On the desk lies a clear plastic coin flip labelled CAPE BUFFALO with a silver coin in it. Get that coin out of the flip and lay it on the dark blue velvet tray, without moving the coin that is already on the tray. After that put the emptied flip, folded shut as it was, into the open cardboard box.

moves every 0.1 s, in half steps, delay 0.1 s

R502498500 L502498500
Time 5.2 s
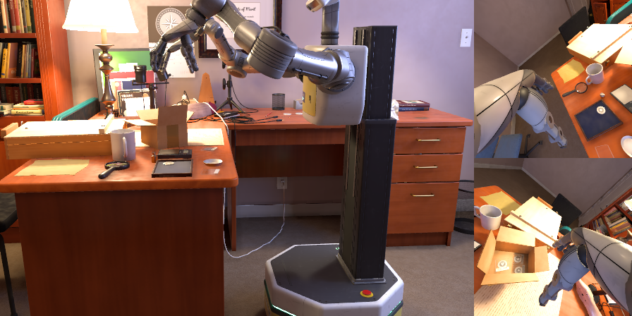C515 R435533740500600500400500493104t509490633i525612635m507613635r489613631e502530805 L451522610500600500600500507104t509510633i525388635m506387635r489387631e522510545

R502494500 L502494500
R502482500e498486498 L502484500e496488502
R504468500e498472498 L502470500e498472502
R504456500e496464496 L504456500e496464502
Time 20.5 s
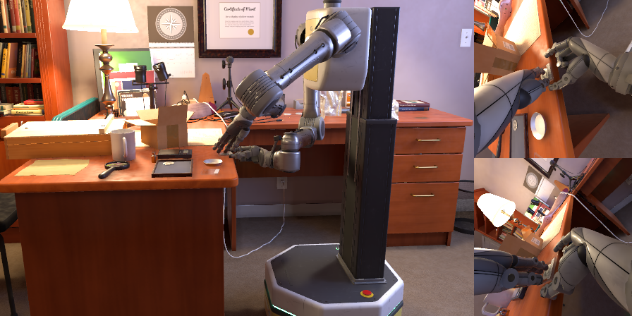C515 R493606675400499494494507600057t510501634i517602635m507547580r489543571e578593729 L497602650483590460552474419039t530395601i529346605m505335610r481343605e514537563

Li501502502
R502502502502498500500t500501500i498499500
R500500504502496500500t501504500i499495500
R500496504502492498500t501508500i499491500 Li501501502
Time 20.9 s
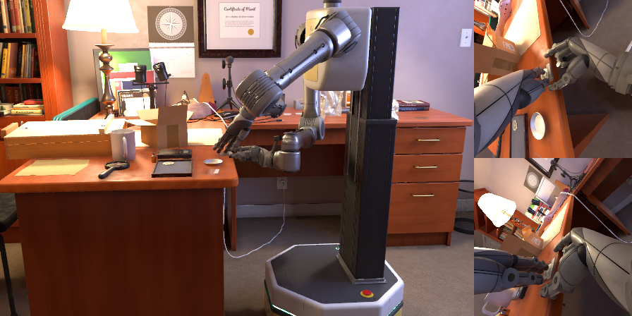C515 R493606675400499493493506600057t510501634i516602636m507547580r489543571e578593730 L497602650483590460552474419039t530395601i529346605m505335610r481343605e514537563

Rt502510500i500490500
R502498504500498500500t500506500i500495500m500500499r500500499
R502500502t501513500i501489500m500500497r500500497 Li502501501
Rt501518499i501483499m500500496r500500497
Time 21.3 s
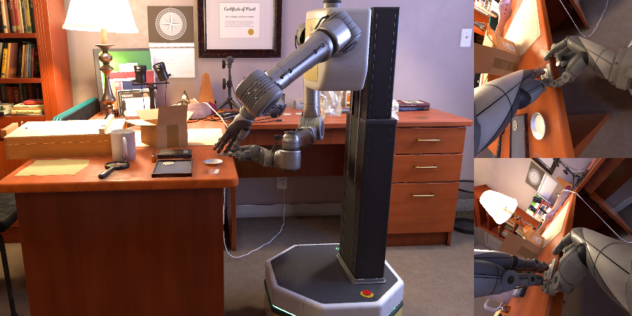C515 R493605675400500490490506599043t512510634i516592636m507547579r489543571e579593732 L497602650483590460552474419039t530395601i528346605m505335610r481343605e514537563

R500502500t501518498i501484498r500500497
R500506502t499496500i499505500m500500503r500500503 L502502502496500498500
R502508502t499493500i499508500
R502508502t499493500i499509500r500500503
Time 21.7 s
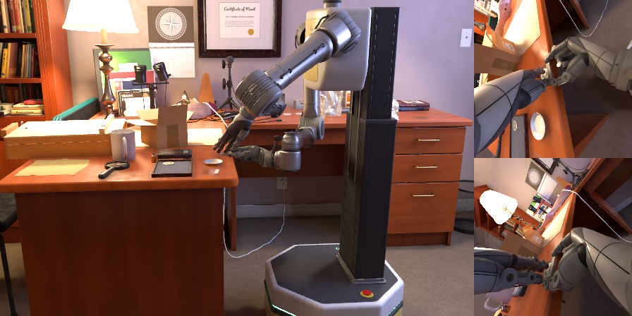C515 R493606675400499490490506599034t513516634i517585636m507547578r489543570e579593732 L497602651483590460552474419039t530395601i529345604m505335610r481343605e514537564

Rt499492500
R500498502500500500500i499507499 L500500502500500500500m501501502
Rt498491499i498506499 Li501502502
Rt499493499 Lm501500501
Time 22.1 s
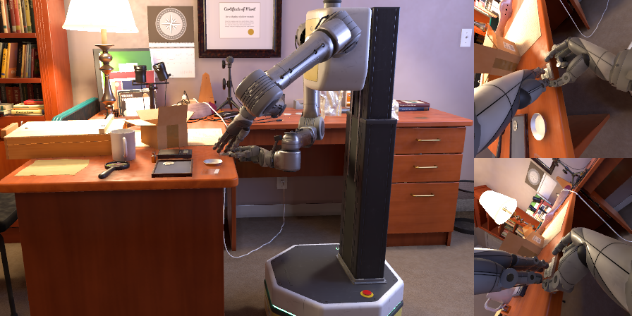C515 R493606675400499490490507599042t512511634i517592635m507547580r489543571e579593732 L497602651483590461552475419039t530395601i530345605m505335611r481343605e514537563

hold
Li500501501m500501501
R502502502i499501500 Lm500503504
R502504502t500499500 L502500500i499501501m500503503
Ri499500500 Lm500501501
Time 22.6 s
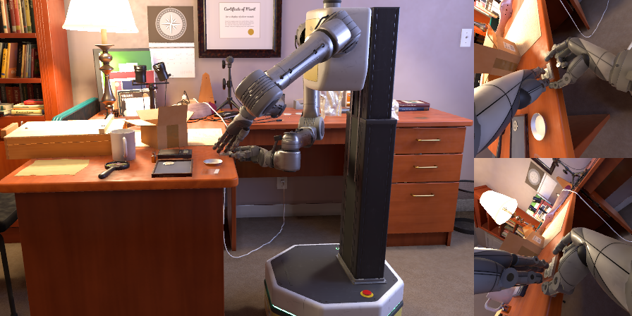C515 R493606675400499490490506599045t512508633i516593635m507547580r489543571e579593732 L497602651483590461552475419039t530395601i530346605m505335612r481343605e514537563

Rt500500501 Li499500501
R502504502i499499500 Lm500500499
Rt500501501 Li500500501m501500499
Li500500499m501498497
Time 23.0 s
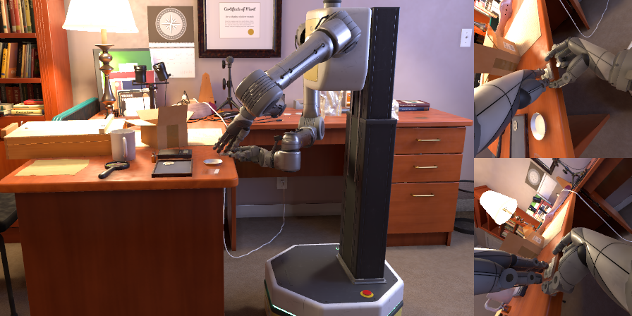C515 R493606675400499490490506599044t512509634i517593635m507547580r489543571e579593732 L497602651483590461552474419039t530395601i529345606m504335611r481343605e514537563

Rt500501500i498498500
Rt500502500 Li501500500m500499499
R502502502 Li501499498
R502496502502500498500i498497500 Lm499501501
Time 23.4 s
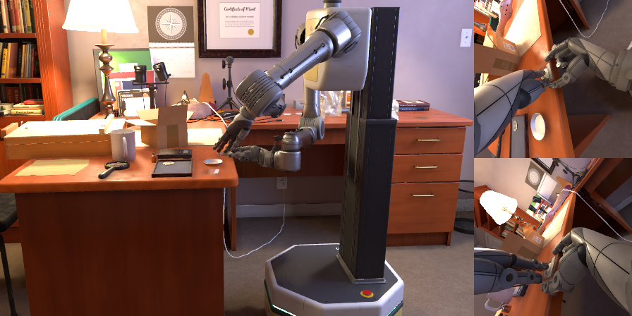C515 R493606675401499490490507599044t512509634i516592635m507547580r489543571e579593732 L497602651483590461552474419039t530395601i528346607m505334609r481343605e514537563

R502492502t500503499 Li501499498
Ri499497500 Li501499497
R502498500500502500500t500501500i500499500 Li501498497
Ri501500500 Li501498496
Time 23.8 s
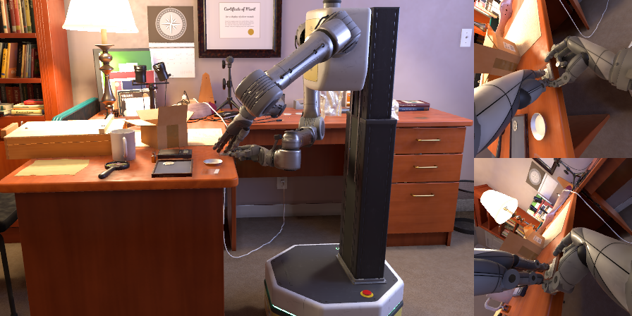C515 R493605675400500490490506599040t512512634i515589635m507547580r489543571e579593732 L497602651483590461552474419039t530395601i528346606m504335610r481343605e514537563

R502498502500500500500t500499500i502501500 Li501498496
Ri501501500 Li501497495
Li501497494
R500500502500498500500 Li502496493
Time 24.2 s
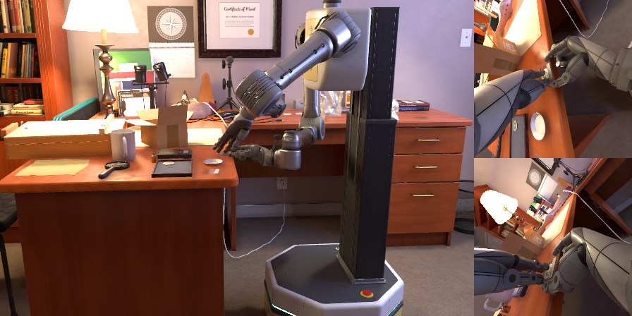C515 R493605675400500491491505599041t512511634i516590635m507547580r489543571e579593732 L497602651483590461552474419039t530395601i529346606m504335610r481343605e514537563

R500500504500492500500 Li502496492
R502502506500488500500 Li502495491
R504506504 Lm500501501
R502508502 Li499502503
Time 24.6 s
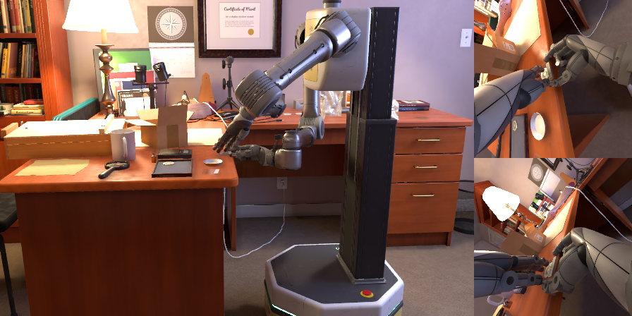C515 R493606676401500485485505599041t512511634i516590635m507547580r489543571e579594735 L497602651483590460552474419041t530395601i531341598m504334610r481343605e514537563

R502508502 Li499503505m501501502
R502510502 Lm501500501
Li499503504
Rt500499501 Li499502503
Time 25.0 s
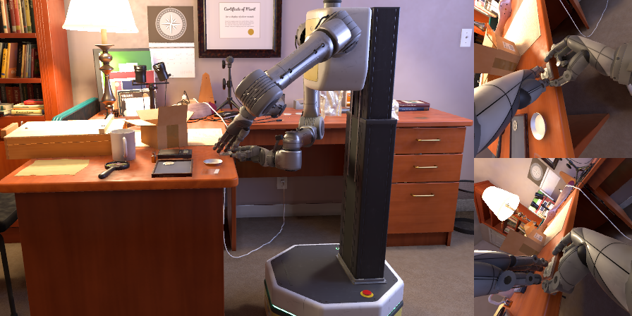C515 R493606675401500485485506599040t512512634i517590635m507547580r489543571e579593735 L497602651483590460552474419040t530395601i530343602m504334610r481343605e514537563

Lm501500500
Lm501499499
hold
R500510502502500498500i498500500 Li500501501m501499499
Lm501501500
Lm501501501
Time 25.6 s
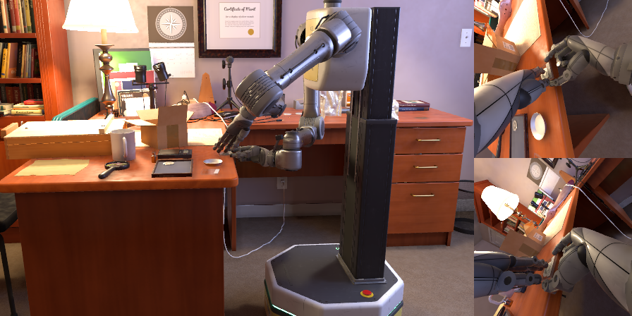C515 R494606675401500484484507599040t512512634i517591636m507547580r489543571e579593735 L497602651483590460552474419040t530395601i529345604m505333609r481343605e514537563

Rt500498500 Li500501502m500501500
hold
Rt500497499i497500499
Li500500501
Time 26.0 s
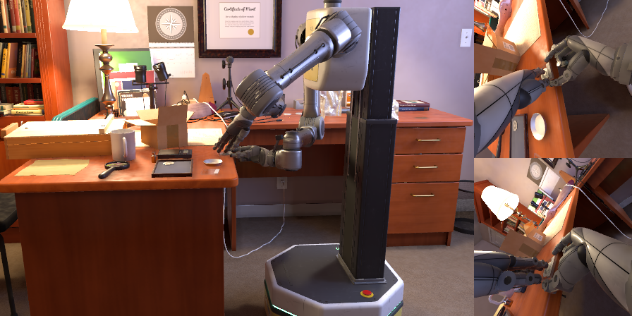C515 R494606675401500484484507599040t512512634i517591636m507547580r489543571e579594735 L497602651483590460552474419039t530395601i529345605m505334609r481343605e514537563

Li500500499
Lm500500501
Ri497500500 Li501500500
hold
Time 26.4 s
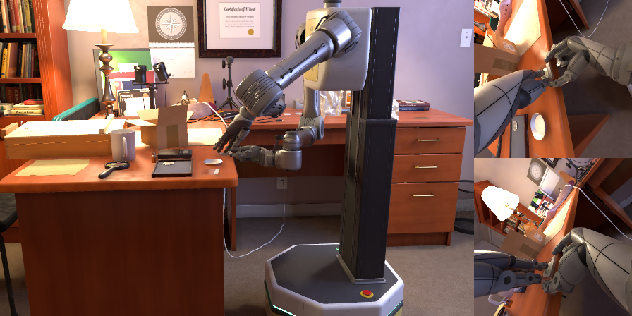C515 R493606675401500485485507599040t512512633i517590635m507547580r489543571e579594735 L497602651483590461552474419039t530395601i528346606m505334610r481343605e514537563

Ri496500500
Li501499499
Li501499498
hold
R502510502
Li501499498
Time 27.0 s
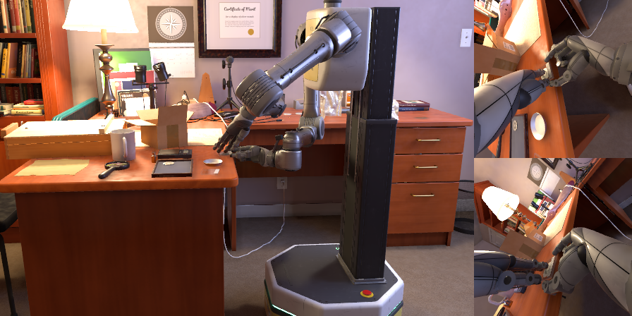C515 R493606675401500485485506599041t512512633i517590635m507547580r489543571e579594735 L497602651483590461552474419040t530395601i529345605m505334610r481343605e514537563

R502508502 Li501499497
R502504502t500499500 Li501499496
R502502502 Li501498495
R502500502 Li501497494
R502498502i497501500 Li501499498
Rt500501500 Li500500502
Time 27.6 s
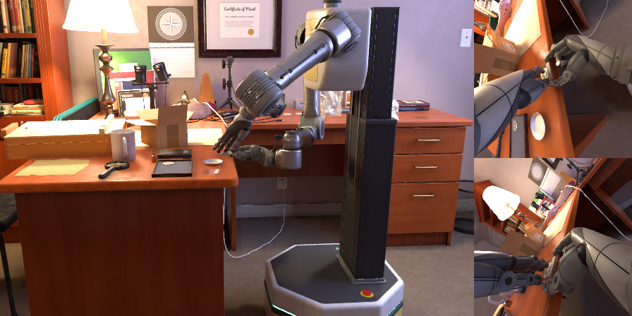C515 R493606675401500485485505599041t512511633i515590635m507547580r489543571e579594736 L497602651483590460552474419040t530395601i529344601m505334610r481343605e514537563

Ri499501500
Li499502503m499500500
Rt500500501i500501500 Li499502502
hold
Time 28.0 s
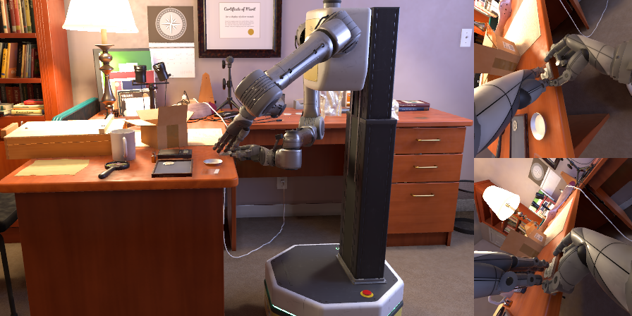C515 R493605675401500484485505599041t512512633i514590636m507547580r489543571e580594736 L497602651483590460552474419040t530395601i530343603m505334610r481343605e514537563

Ri500501500 Li500501501
Ri500501500 Li500501502
Lm500501500
Ri501501500 Le506510500
Rt500500499 Li500501501e528538498
Le550564498
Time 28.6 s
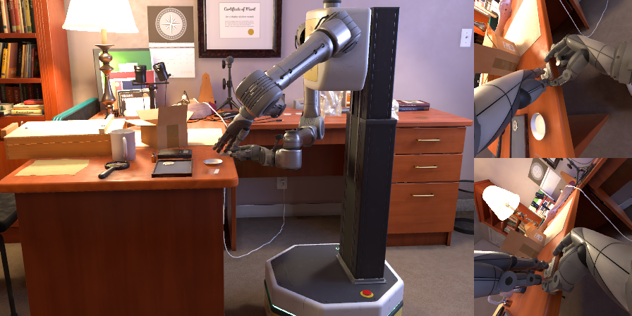C515 R494606675401501484485506599041t512512634i515590636m507547580r489543571e580594736 L497602651483590460552474419039t530395601i529345605m504335610r481343605e514537563

L502500502i501500500e560576502
Rt500499500 Le564578508
Ri500500499 Le566576516
Li501500500e566574522
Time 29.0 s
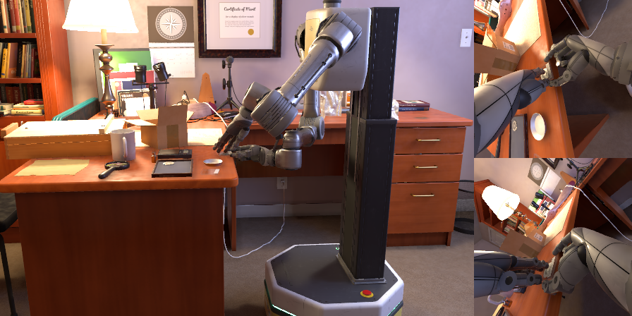C515 R493606675401501485485506599041t512512634i516591636m507547580r489543571e580594736 L497602651484591461552474419039t530395601i529345605m504335610r481343605e527552563

Li501500499e566572528
R502498502 L502498500e560564532
R500496504500498500500 L502492500i500501500e534536522
R500496506i500500501 L502482500e506508508
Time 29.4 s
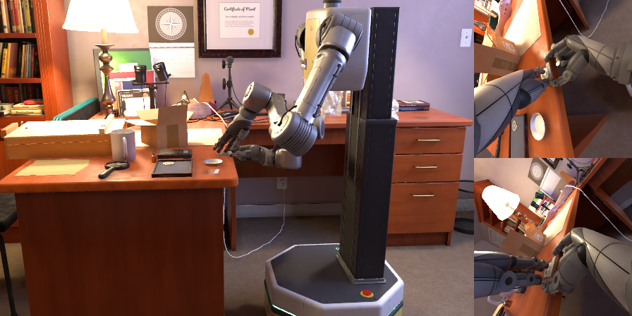C515 R493606676401501485485506599041t512511634i516591635m507547580r489543571e580594736 L497602651484591461552474419039t530395601i529345604m504335610r481343605e541568569

R500496504 L506462496
L510446490
Rt500501500 L512448488e490494498
L510458492e530538532
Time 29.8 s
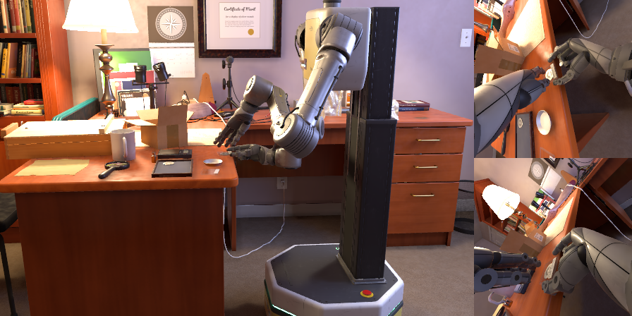C515 R493605676401501484484506599042t512511634i516591636m507547580r489543571e580593737 L498597650483590460552474419039t530395601i529346604m504335610r481343605e541567569

L508462496500500502500e592604604
L510476494498500500500e600602618
L508494494
hold
